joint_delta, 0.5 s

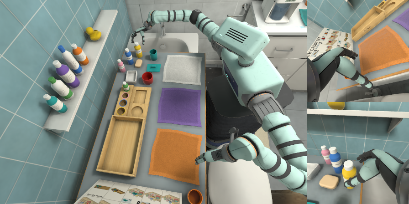R joints 24 87 9 88 108 -57 63, 616 -485 912, 35 58 -74, 86 -51 0, 72, tips 13 -3 105, 18 82 105, 4 81 106. L joints -11 87 61 133 119 -102 70, 415 376 943, 0 0 -100, -100 0 0, 81, tips 13 10 103, 18 -89 104, 3 -89 105. Torso joints 98. Base. Camera 588 478 1693, 1 -50 -86, -98 18 -11

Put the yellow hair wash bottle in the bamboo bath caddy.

R525474449517443534520500t500500500i500500500m500500500 B500500500
